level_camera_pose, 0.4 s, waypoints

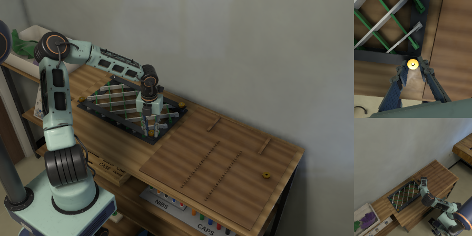R -108 1087 1112, 0 100 1, 98 1 -21, 28. Base. Camera 1147, 0 67 74, 100 0 0
R473772528500600501598501479028 B500500500

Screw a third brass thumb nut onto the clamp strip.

R473772528500600501596501473039
